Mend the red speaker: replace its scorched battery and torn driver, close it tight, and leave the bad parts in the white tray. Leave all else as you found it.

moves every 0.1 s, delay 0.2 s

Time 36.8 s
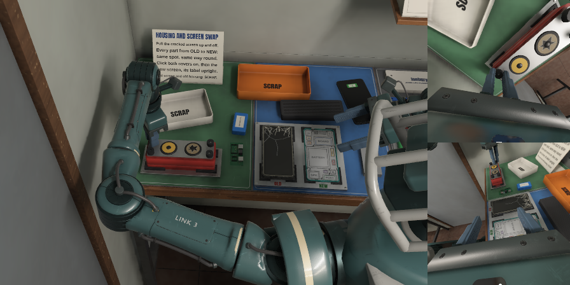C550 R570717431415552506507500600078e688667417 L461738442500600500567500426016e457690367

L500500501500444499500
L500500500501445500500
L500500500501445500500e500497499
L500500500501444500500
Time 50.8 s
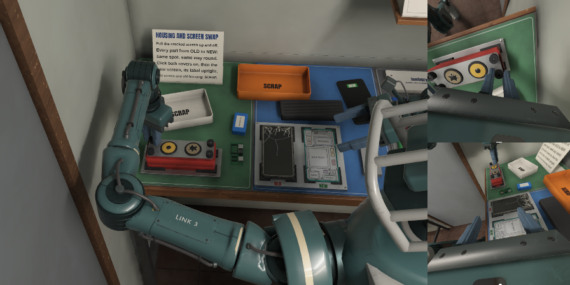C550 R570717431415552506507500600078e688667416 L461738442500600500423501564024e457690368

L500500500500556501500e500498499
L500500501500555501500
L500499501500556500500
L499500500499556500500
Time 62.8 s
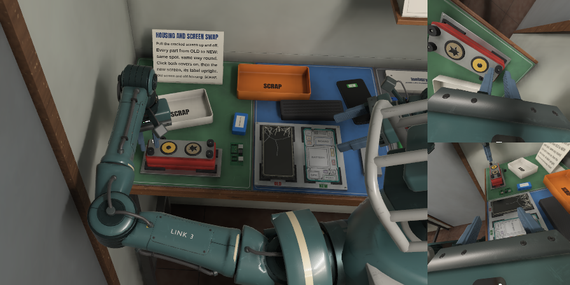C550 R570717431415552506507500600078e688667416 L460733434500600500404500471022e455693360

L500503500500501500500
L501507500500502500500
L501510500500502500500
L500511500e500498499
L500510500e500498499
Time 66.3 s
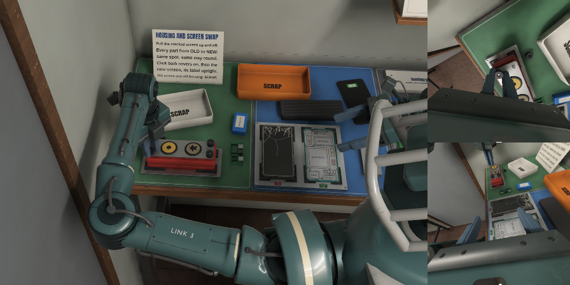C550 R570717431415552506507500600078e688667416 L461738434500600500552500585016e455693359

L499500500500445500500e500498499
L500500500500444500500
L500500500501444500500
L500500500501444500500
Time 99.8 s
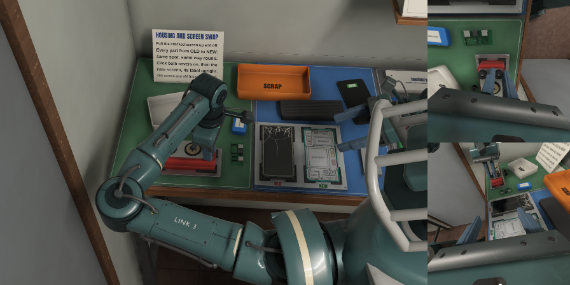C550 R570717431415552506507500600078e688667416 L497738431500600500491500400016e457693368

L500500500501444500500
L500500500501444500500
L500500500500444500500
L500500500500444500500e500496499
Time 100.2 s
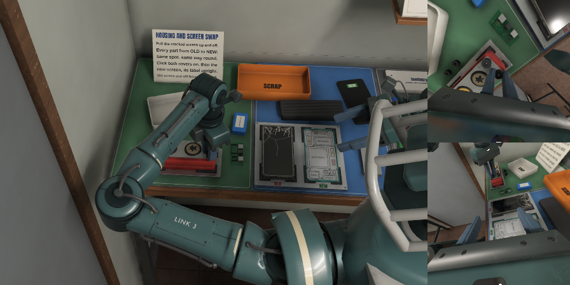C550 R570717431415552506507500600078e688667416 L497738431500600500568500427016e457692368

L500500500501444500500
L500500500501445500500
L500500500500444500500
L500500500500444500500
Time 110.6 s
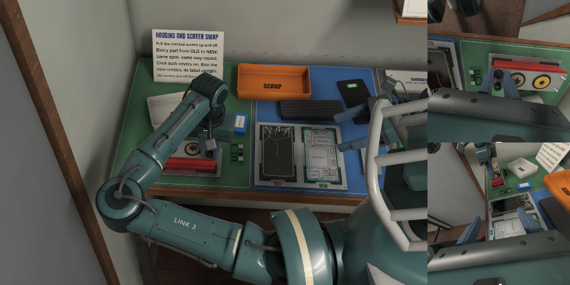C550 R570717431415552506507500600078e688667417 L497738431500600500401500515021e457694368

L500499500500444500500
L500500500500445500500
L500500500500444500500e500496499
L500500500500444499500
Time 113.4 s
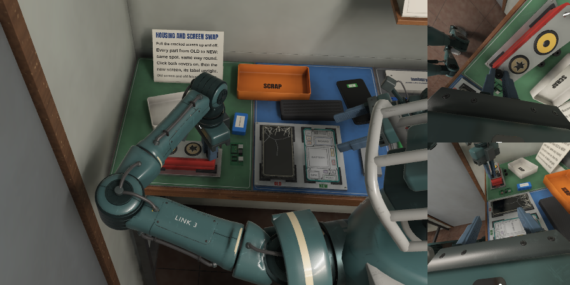C550 R570717431415552506507500600078e688667416 L497738431500600500451500587016e457690368

L500500500500504500510
L500500500500523500505
L500500500500544500500e500500500
L499500501500554500500
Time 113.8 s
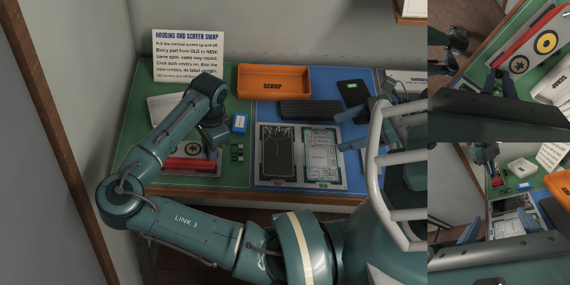C550 R570717431415552506507500600078e688667416 L497738431500600499457500590024e457690368

L500499501501556500500
L500500500500555500500e500501500
L500500500500556501500
L500500500500556501500
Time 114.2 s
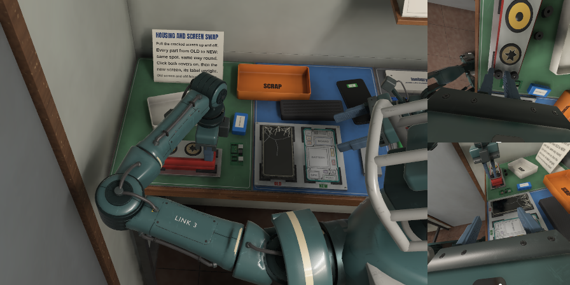C550 R570717431415552506507500600078e688667416 L497738431500600500534500594021e457690368

L500500500500555501500e500500500
L500500500500555500500
L500500500500556500500
L500501500499556501500
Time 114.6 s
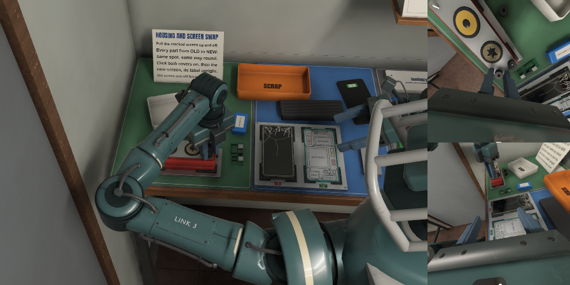C550 R570717431415552506507500600078e688667416 L496738431500600501592500538021e457691368

L500500500500555501500e500500500
L500500500500556500500
L500500500500556500500
L500500500499556501500
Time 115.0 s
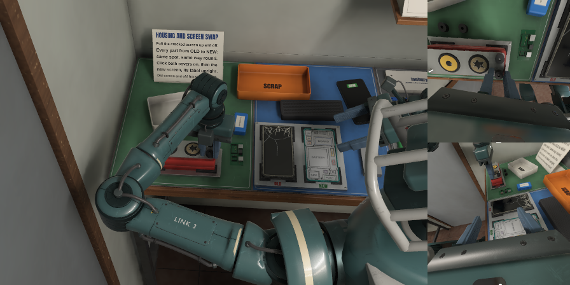C550 R570717431415552506507500600078e688667416 L497738431500600501590500457021e457692368

L500500500500556501500e500499500
L500500500500556500500
L500500500500556500500
L500500500500555501500
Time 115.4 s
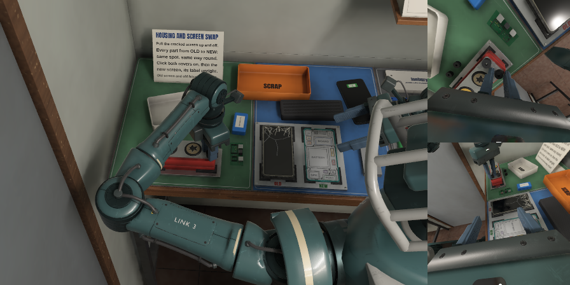C550 R570717431415552506507500600078e688667416 L497738431500600500528500404021e457692368

L500500500500556501500e500499500
L500500500500556501500
L500500500500556500500
L500500500499556500500
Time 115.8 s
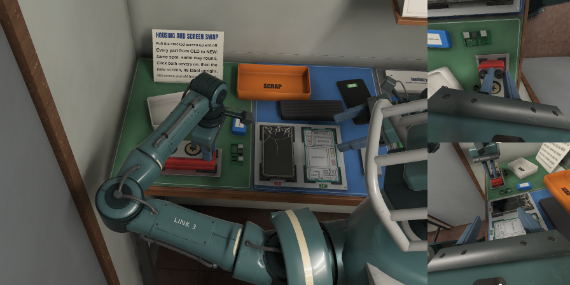C550 R570717431415552506507500600078e688667417 L496738431500600500447500415021e457692368

L500500500500555500500e500498499
L500500500500556501500
L500499500500552501500
L500500500500533500500
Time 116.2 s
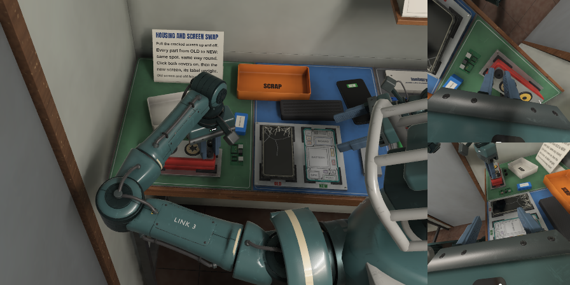C550 R570717431415552506507500600078e688667416 L497738431500600500402500482021e457693368

L500501500500508500490
L500500500500478500500
L500500500500456499500
L500499500500446499500
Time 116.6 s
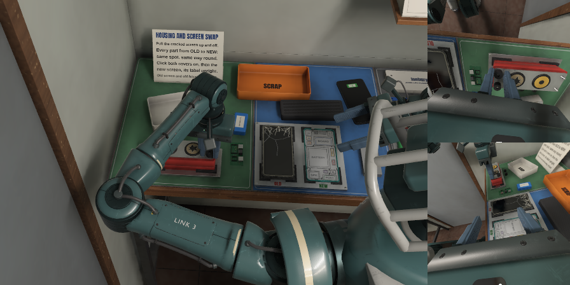C550 R570717431415552506507500600078e688667416 L497738431500600500401500515017e457693369

L500499500500444500500e500495499
L500500500500444500500
L500499500501444500490
L500499500501444500500
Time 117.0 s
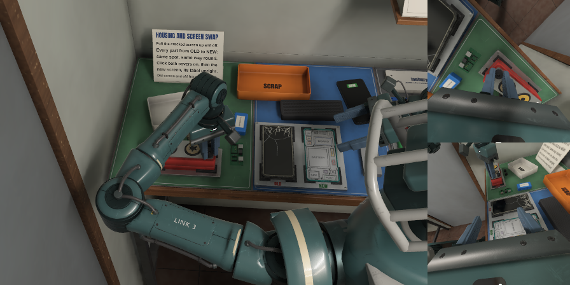C550 R570717431415552506507500600078e688667416 L497738431500600499420500440017e457692368

L500500500501445499500
L500500500500444499500e500497499
L500500500500444499500
L500500500501444499500
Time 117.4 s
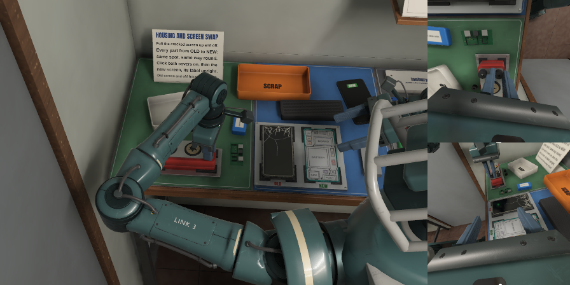C550 R570717431415552506507500600078e688667416 L497738431500600500491500400016e457692368

L500500500501444500500
L500500501500444500500e500498500
L500500501500445500500
L500500500501444500500
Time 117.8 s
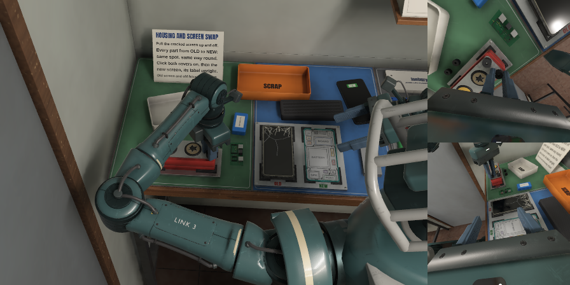C550 R570717431415552506507500600078e688667416 L497738431500600500568500427016e457692368

L500499500501444500500e500498499
L500499500501444500500
L500500501501444500500
L500500501501444500500e500497499
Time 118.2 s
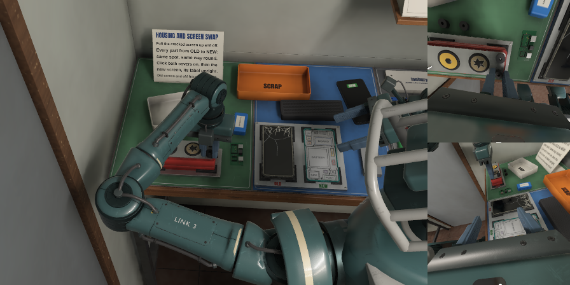C550 R570717431415552506507500600078e688667416 L497738431500600499600500501016e457691368

L500500500501444500500
L500499500501445500500
L500499500500445500500
L500500500500444500500e500496499
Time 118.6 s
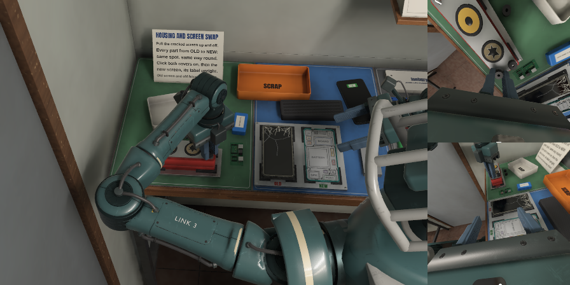C550 R570717431415552506507500600078e688667416 L497738431500600500566500575016e457691368

L500500500501444500500
L500499500501444500500
L500500500500448500500
L500500500500467500500
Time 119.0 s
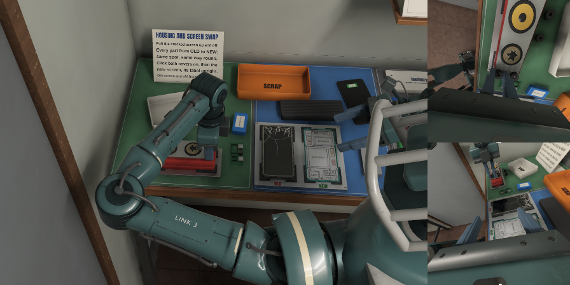C550 R570717431415552506507500600078e688667416 L497738431500600500489500599016e457690368

hold
hold
hold
L500500500500523500510e500498499
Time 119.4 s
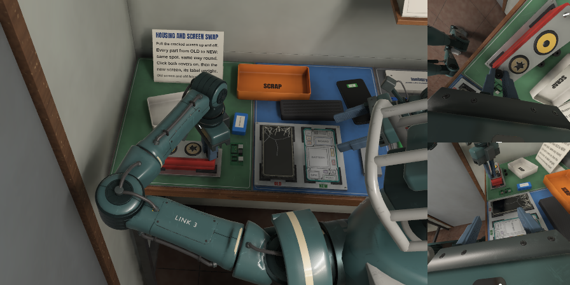C550 R570717431415552506507500600078e688667416 L497738431500600499451500587016e457690368

L500500500500546500505
L500499500500555500500
L500500500500555501500
L500500500500556501500e500499500
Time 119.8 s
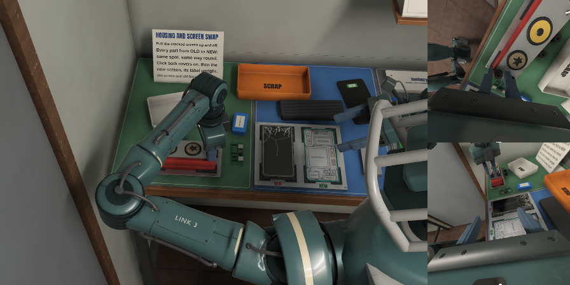C550 R570717431415552506507500600078e688667416 L497738431500600500493500600021e457690368

L500500500500556500500
L500500500500556500500
L499501500500556500500
L500500500500556500500
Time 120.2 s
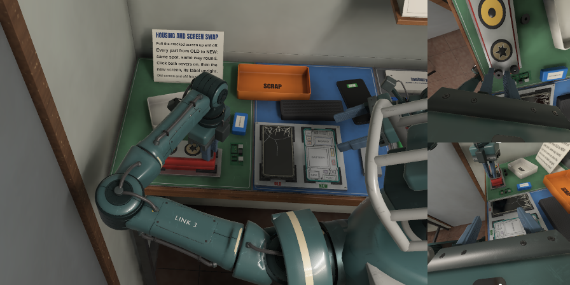C550 R570717431414551506507500600078e688667417 L497738431500600500569500572021e457691368

L500500500500556501500e500500500
L500500500500556501500
L500500500500556501500
L500500500499555500500e500499500
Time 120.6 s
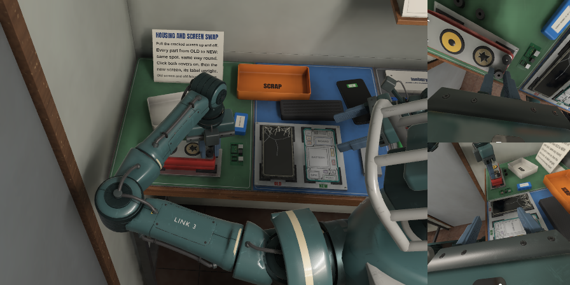C550 R570717431415552506507500600078e688667417 L496738431500600500600500496021e457691368

L500500500499555500500
L500499501500555501500
L500500500500556501500
L500500500500556500500
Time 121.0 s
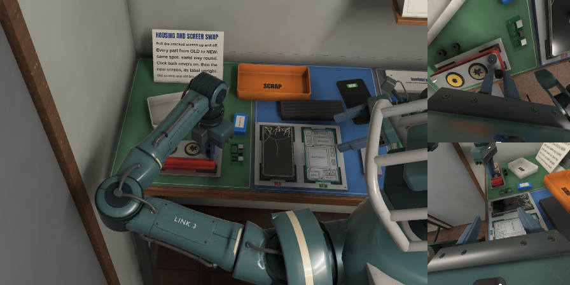C550 R570717431415552506507500600078e688667417 L497738431500600500565500424021e457692368

L500500500500556500500e500498499
L500500500500556500500
L500500500500556501500
L500501500500555501500
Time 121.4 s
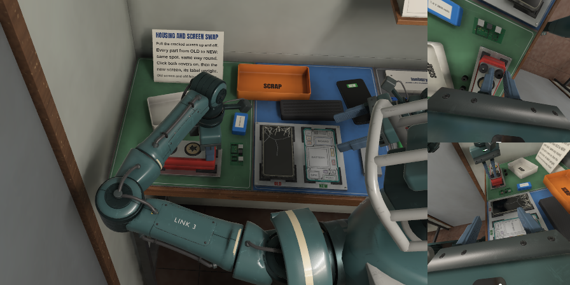C550 R570717431415552506507500600078e688667416 L496738431500600500486500401021e457692368

L500500500500556500500
L500500500500556500500e500500500
L500500500500555500500
L500500500500556501500
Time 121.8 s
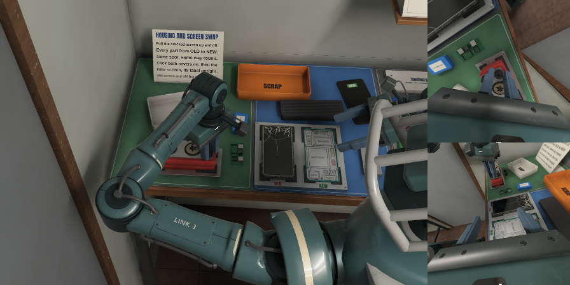C550 R570717431415552506507500600078e688667416 L497738431500600500417500444021e457693368

L500500500500552501500
L500500500500532500500
L500500500500508500490
L500500500500479500500e500496499
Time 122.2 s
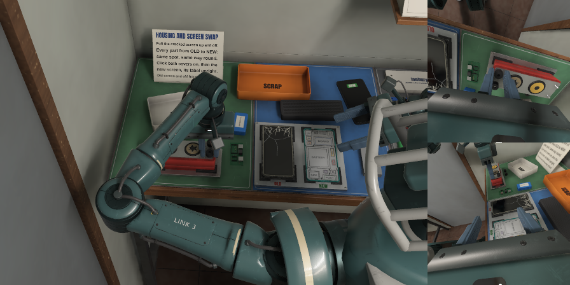C550 R570717431415552506507500600078e688667417 L497738431500600500401500517021e457694369

L500500500500456500500
L500499500500445499500
L500500500500444499500
L500500500500444500500e500496499
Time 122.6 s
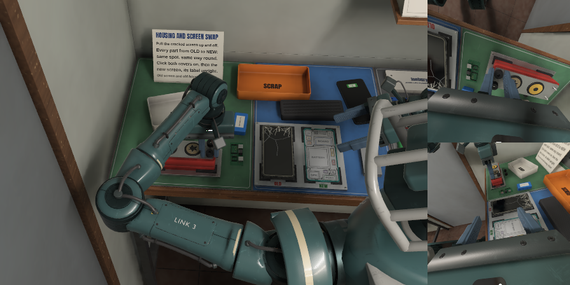C550 R570717431415552506507500600078e688667417 L497738431500600500403500477018e457693368

L500500500500444500500
L500500500500444499500
L500500500501445499490
L500500500501444500500
